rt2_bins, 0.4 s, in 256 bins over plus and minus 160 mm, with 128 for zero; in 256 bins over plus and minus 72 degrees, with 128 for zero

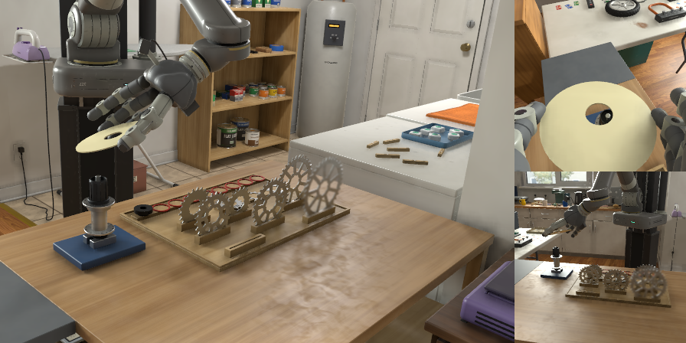R 703 36 241, 21 -76 -62, -98 -19 -9, 135, tips 0 -82 176, 30 95 176, 0 77 179, -30 95 176. Base. Camera 1738 -2 529, -91 27 -32, 26 96 7

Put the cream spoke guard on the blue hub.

0 124 110 84 102 130 153 54 128 128 128 128 128 128 128 128 128 128 128 128 128 128 128
